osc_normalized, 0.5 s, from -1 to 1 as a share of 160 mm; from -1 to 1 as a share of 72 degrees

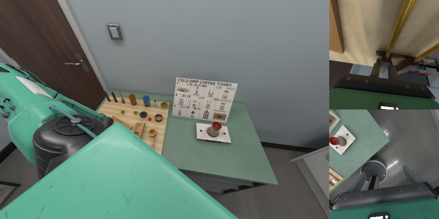R 487 -311 1148, 0 0 -100, 0 -100 0, 110. L 120 644 773, -33 55 -77, -86 -51 0, 21. Base. Head 38 49. Camera 114 49 1473, 51 41 -76, 62 -78 0

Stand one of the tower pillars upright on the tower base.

[-0.004, 0.001, 0.002, 0.000, 0.000, 0.000, -1.00, 0.138, -0.119, 0.138, -0.039, -0.018, 0.000, 0.77, 0.000, 0.000, 0.000, 0.000, 0.000]
